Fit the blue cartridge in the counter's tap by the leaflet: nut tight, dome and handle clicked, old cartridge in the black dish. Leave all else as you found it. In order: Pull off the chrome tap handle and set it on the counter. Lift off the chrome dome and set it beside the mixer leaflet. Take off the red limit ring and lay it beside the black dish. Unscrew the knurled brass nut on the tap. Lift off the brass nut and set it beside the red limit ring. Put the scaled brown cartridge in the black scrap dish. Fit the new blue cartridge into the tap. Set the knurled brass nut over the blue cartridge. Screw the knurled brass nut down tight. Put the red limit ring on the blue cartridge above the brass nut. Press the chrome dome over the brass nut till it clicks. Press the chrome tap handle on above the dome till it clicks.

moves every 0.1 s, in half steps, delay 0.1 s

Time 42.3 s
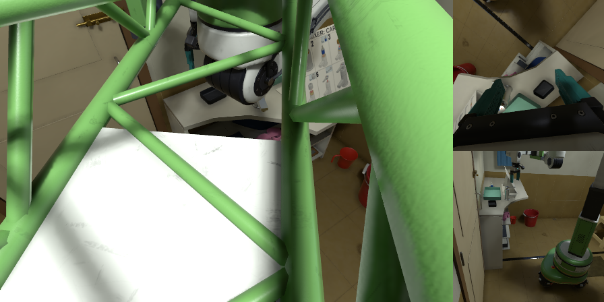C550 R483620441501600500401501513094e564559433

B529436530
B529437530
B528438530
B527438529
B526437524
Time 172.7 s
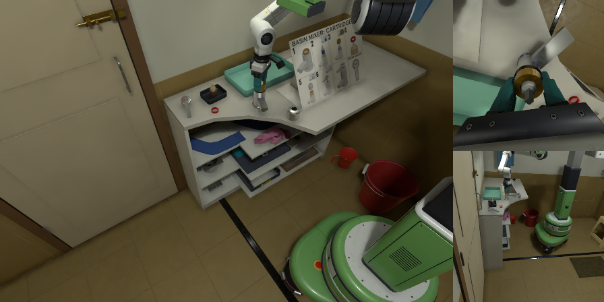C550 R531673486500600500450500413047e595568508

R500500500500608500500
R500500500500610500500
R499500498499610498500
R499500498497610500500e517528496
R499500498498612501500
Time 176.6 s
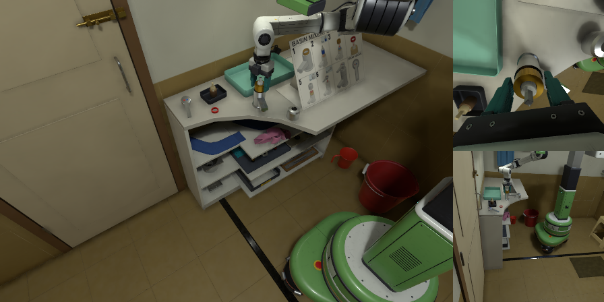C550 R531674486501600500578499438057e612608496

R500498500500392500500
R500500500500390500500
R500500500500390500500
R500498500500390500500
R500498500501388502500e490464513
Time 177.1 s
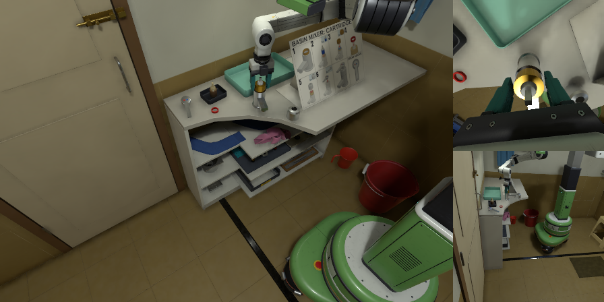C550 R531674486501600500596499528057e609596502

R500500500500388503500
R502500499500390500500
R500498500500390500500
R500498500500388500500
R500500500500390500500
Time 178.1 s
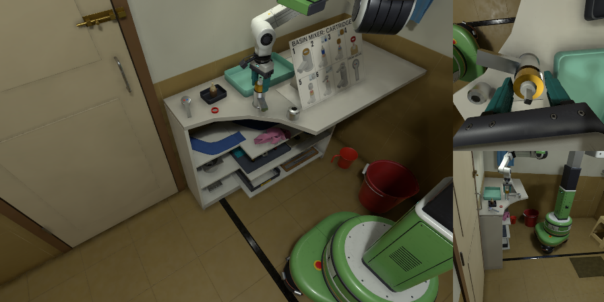C550 R531674486500600500431500572057e602578507

R500500500500390500500
R500498500500388500500e490480503
R500500500500388500500
R500500500500390500500
R500500500500390500500
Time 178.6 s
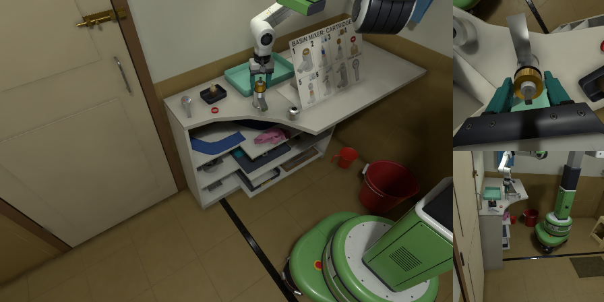C550 R531674486500600500402500478057e597571508

R500498500500390500500
R502498499500406500500
R502500499500448500500
hold
R500498500500498500500
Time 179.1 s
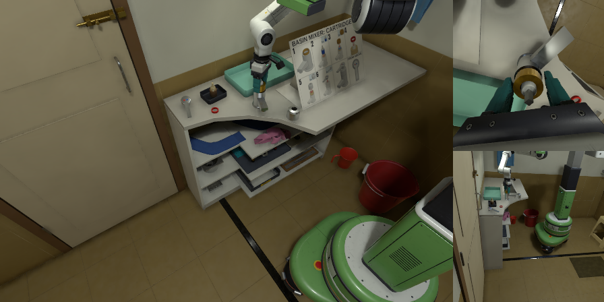C550 R531674486500600500451500413057e594567508

hold
hold
R500500500500500500460
R500500500500500500460
R500500500500500500460
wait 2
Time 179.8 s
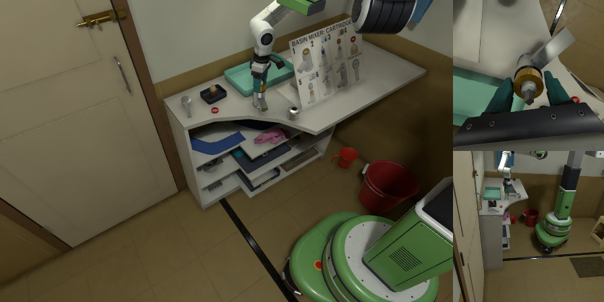C550 R531674486500600500452500413055e594567508

R500500500500500500460
R500500500500500500490
R500500500500500500490
R500500500500518500490
R500500500500560500500
R500500500500594500500
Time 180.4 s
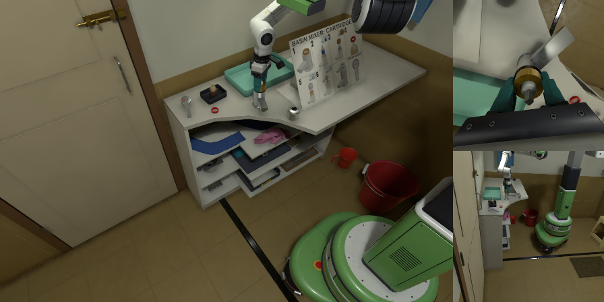C550 R531674486500600500447500415046e594567508

R500500500498608501500e522524498
R500500500498610501500
R500500500498612501500
R499500498498612501500
R499500498498610501500e520526496
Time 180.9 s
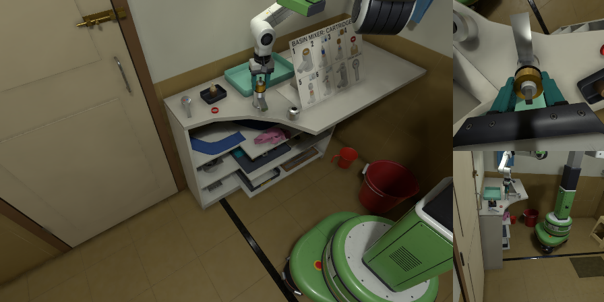C550 R531674486500600500400500494046e598572508

R499500498498610501500
R500500500498612501500
R500500500498612501500
R499500498498610501500e519534492
R499500498498610501500
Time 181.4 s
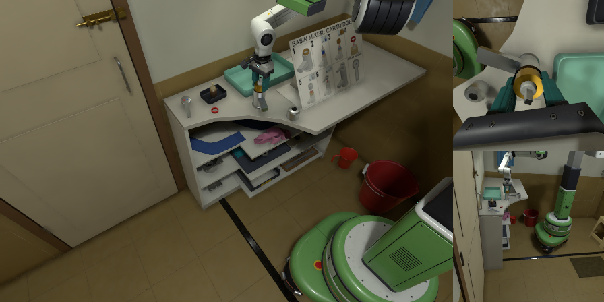C550 R531674486500600501443500582046e602578507

R499500498498612501500
R500500500498612501500
R498500501498610501500
R498500501498610501500e520542486
R498500501498612501500
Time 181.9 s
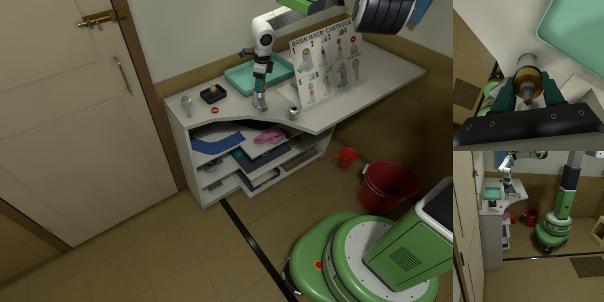C550 R531674486501600501540499592046e606587505

R498500501498612501500
R498500501498612501500
R498500501498610501500
R498500501498610501500
R498500501498612501500e517550476
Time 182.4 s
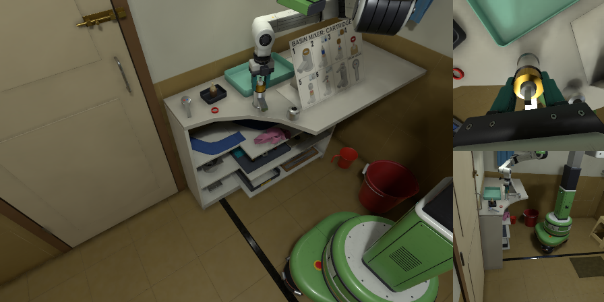C550 R531674486501600501599499513046e610598501

R498500501498612501500
R498500501498594501500
R498498501500552503500
hold
hold
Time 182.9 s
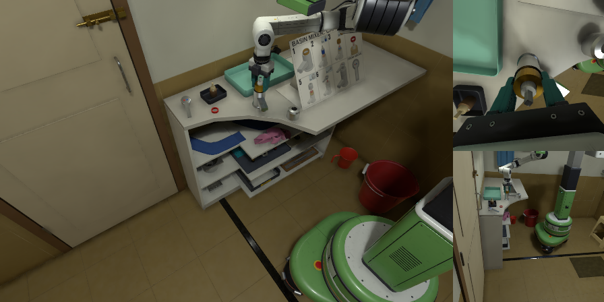C550 R531674486501600500576499435046e612608496

R500498500500500503510
hold
hold
hold
R500500500
hold
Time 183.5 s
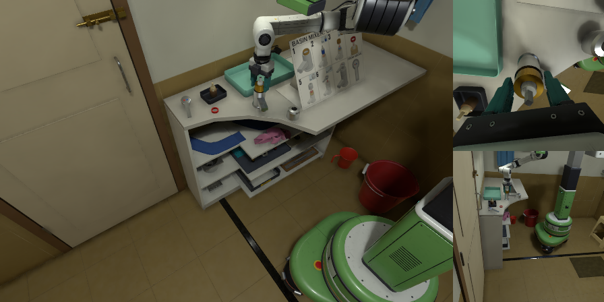C550 R531674486500600500575500434056e613608496

R500500500500496500500
R500500500500464500500
R500500500500424500500
R500498500500402500500
R500498500500396500500
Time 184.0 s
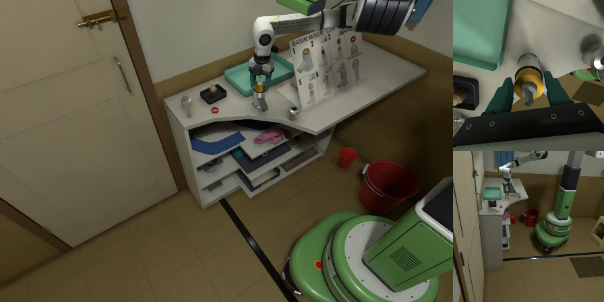C550 R531674486500600500590500457056e612604498

R500500500500394500500
R500500500501394502500
R499498498501396502500e490468513
R500498497500396500500
R500500500500394500500
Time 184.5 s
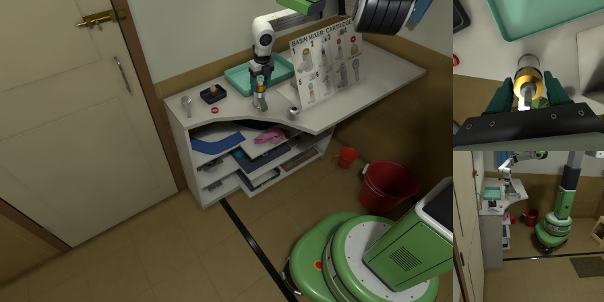C550 R531674486500600500587500550056e609593503

R500500500500394500500
R500498500500396500500
R500498500500396500500
R502500499501394502500
R502500499500394503500
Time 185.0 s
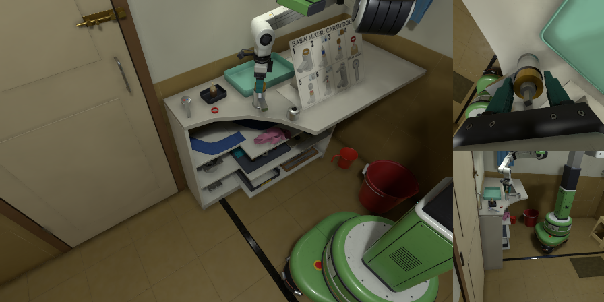C550 R531674486501600500507500600056e604584506

R502500499500396500500e491478505
R498498501500396500500
R499500498500394500500
R500498500500394500500
R500500500500394500500
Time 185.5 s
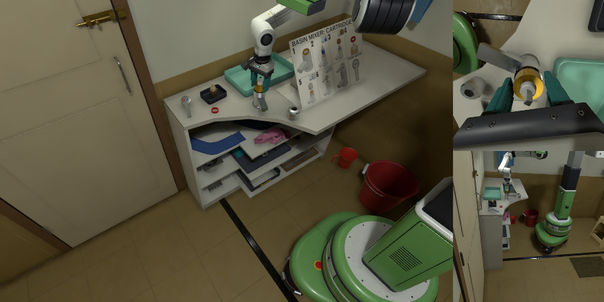C550 R531674486500600500422500562056e601577507

R500500500500396500500
R502500499500396500500
R500498500501394502500
R502498499501394502500
R500498500500398500500e491484502
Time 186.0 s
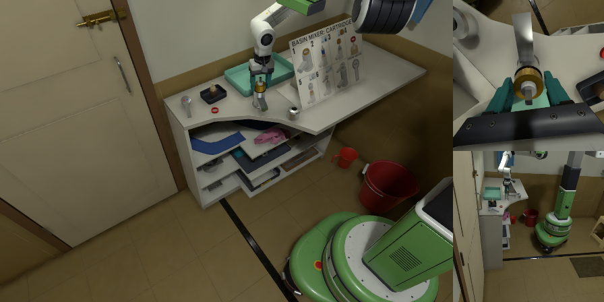C550 R531674486500600500405500470056e596570508

R500500500500430500500
R500500500500472500500
R500498500500494500500
hold
hold
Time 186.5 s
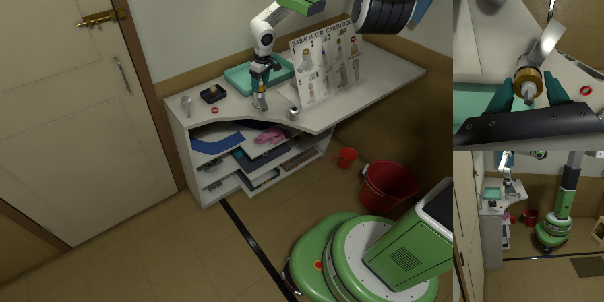C550 R531674486500600500432500427056e595568508

R502500499500502500460
R502500499500500500460
R500500500500500500460
hold
R500498500500500500460
R500498500500500500490
R500498500500502500490
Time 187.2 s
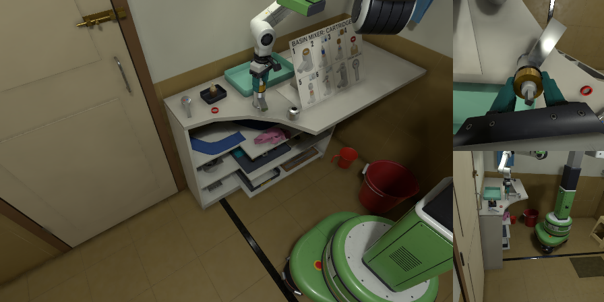C550 R531674486500600500431500427047e595568508

R500498500500534500490
R500498500500574500500
R500498500500596500500
R500498500499602498500
R499498498499604498500e516526497
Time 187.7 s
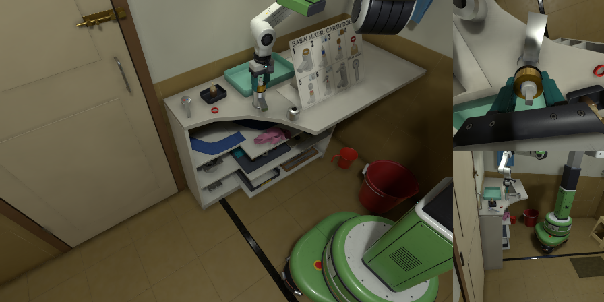C550 R531674486500600500407500464046e596570508

R499498498499602498500
R499498498497602500500
R499498498497602500500
R499498498497602500500
R499498498497604500500
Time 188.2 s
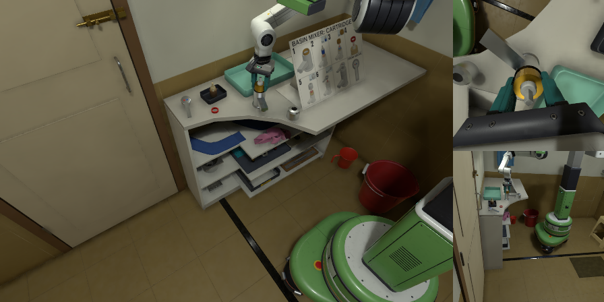C550 R531674486500600501416499555046e600576507

R499498498497604500500
R499498498497602500500e519536492
R499498498497602500500
R497498500497604503500
R497498500497602503500
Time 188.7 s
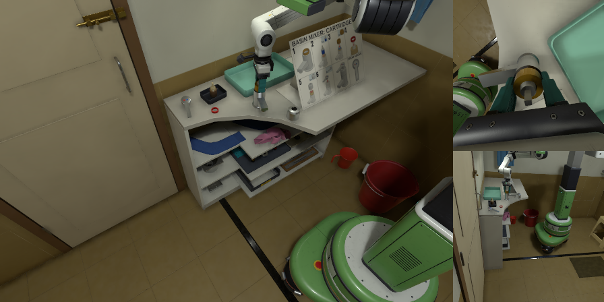C550 R531674486501600501496499600046e604584506

R497498500497602503500
R498498501497604503500
R498498501497604503500
R498498501497602503500
R498498501497600503500
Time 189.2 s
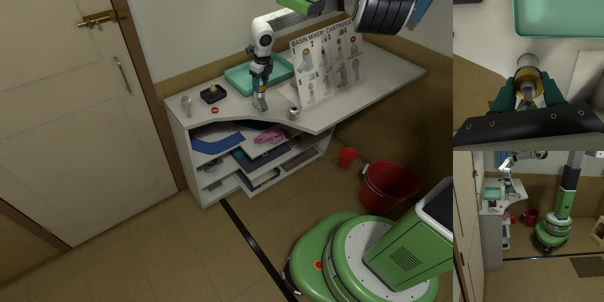C550 R531674486501600501579498562046e607592503

R498498501500578503500e516536485
R498498501500548503500
R498498501500530503500
R498498501500526503500
R498498501500524503500
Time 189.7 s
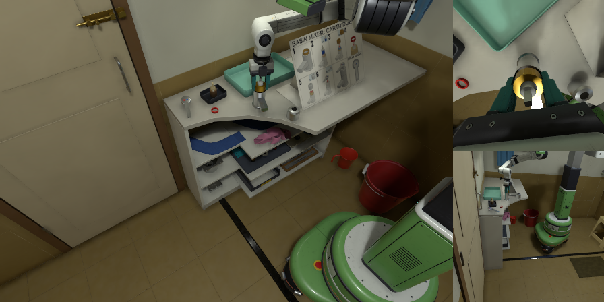C550 R531674486501600500600499505046e610599501

R498498501500524503500
R498498501500524503500
R498498501500526503500
R498498501500528503500
R498498501500528503500
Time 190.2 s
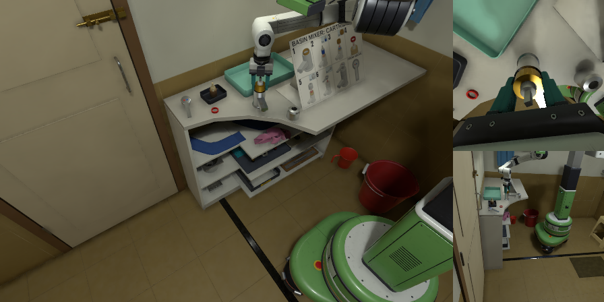C550 R531674486501600500599499483046e610601499

R500498503500524503500
R500500500500496500500
hold
hold
hold
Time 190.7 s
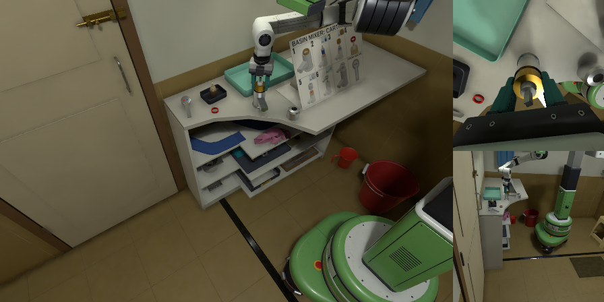C550 R531674486501600500597499474046e611602499

hold
R500500500500494500512
hold
hold
hold
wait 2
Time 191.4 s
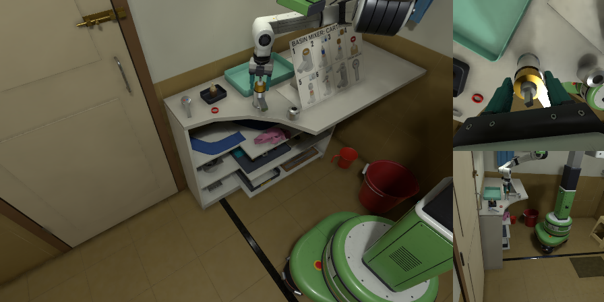C550 R531674486501600500597499476058e611602499

R502494499
R502474499
R500452500
R500436500500496500500
R496432498500490500500
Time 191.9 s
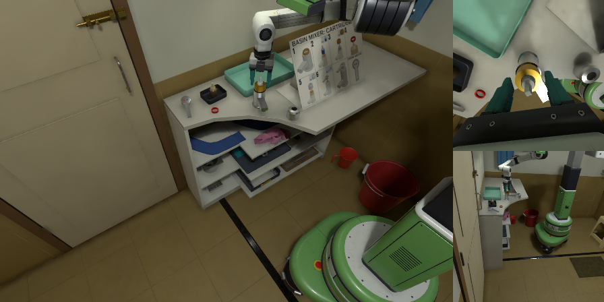C550 R531667486501600500597499477058e611599500

R483434495500470500500
R468444495500450500500
R452466492500430500500
R444488491500418500500
R440498489500414500500
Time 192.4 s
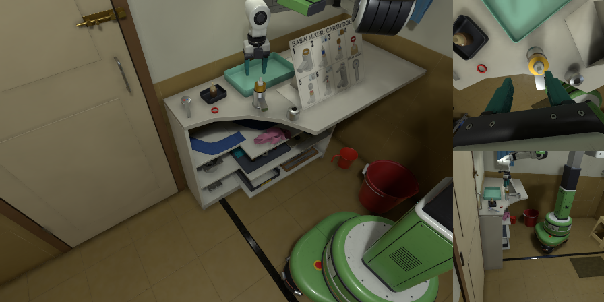C550 R523654485501600500598499520058e604589505

R443498490500414500500
R443498490501414502500e441492504
R443500490501414502500
R443502490500414500500
R444504491500414500500
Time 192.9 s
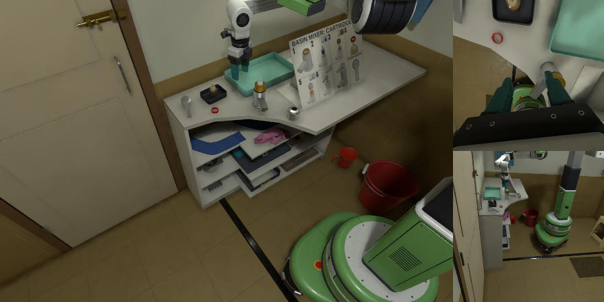C550 R507654482501600501554499584058e587585507

R444508491500412503500
R444510491500412503500
R446516490500414500500
R448522490500414500500
R452530492501412502500
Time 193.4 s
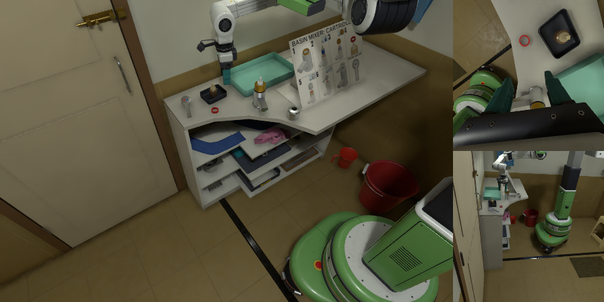C550 R492657479500600500477500597058e571582505

R457536494501412502500
R462544492500414500500
R468550492498416501500
R475564495498420501500
R480572498501432502500
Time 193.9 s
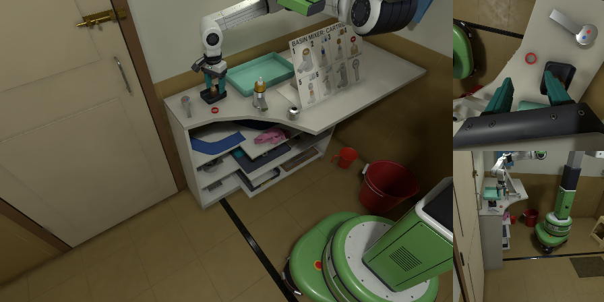C550 R482669478500600500414500552058e559586501

R489566499501458502500
R494546499501482502500
R500524500
hold
R500500500500500500500
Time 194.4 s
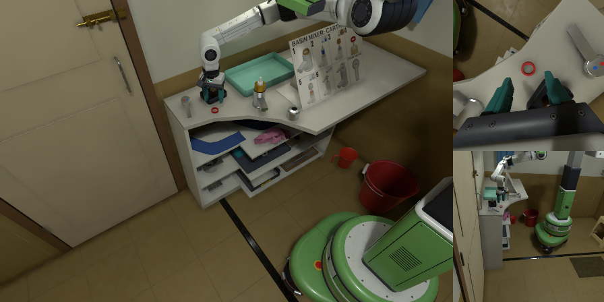C550 R480682477500600500404500527058e554593497

R500498500
hold
R500502500500500500494
R500520500
R499538498e498530488
R499550498
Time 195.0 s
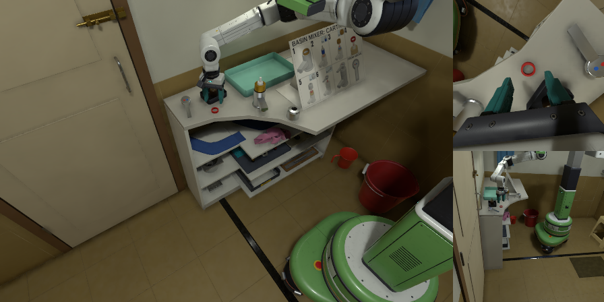C550 R480683477500600500404500527057e554594496

R500552497
R500546497500500500500
R500536500
R500520500
hold
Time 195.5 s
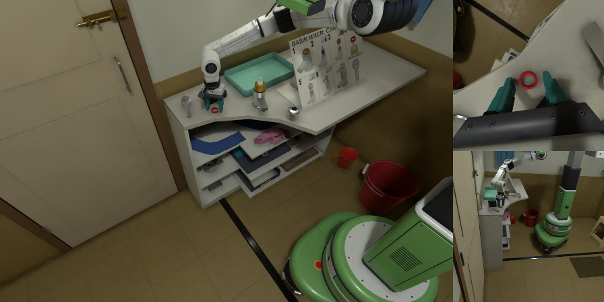C550 R479696477500600500404500527052e553602493

hold
R500498500500500500477
hold
hold
hold
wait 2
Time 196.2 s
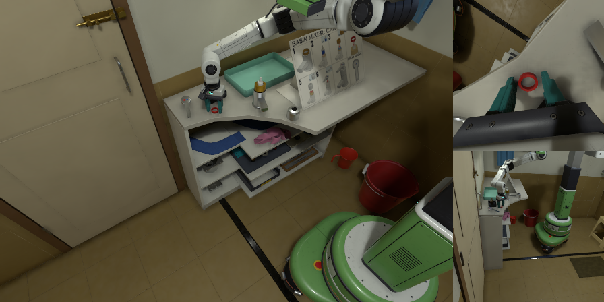C550 R479696477500600500404500527043e553602492

hold
hold
R500494500
R500472500500500500495
R500444500
R504416499500496500500
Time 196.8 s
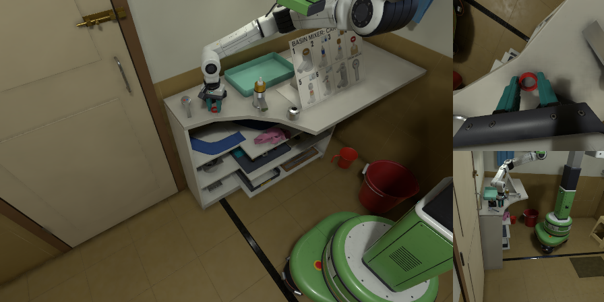C550 R479694477500600500404500527033e553601493

R508398501500492500500
R521392504500488500500
R536396507499484498500
R553406508499482498500
R570420510500482500500
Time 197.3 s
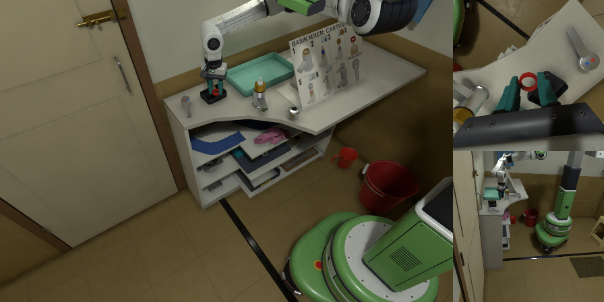C550 R484669478500600500402500518033e560585501

R588440514500480500500
R599456518499480498500e597470522
R605474518499482498500e605478515
R608488518499482498500e610484509
R609498517500482500500
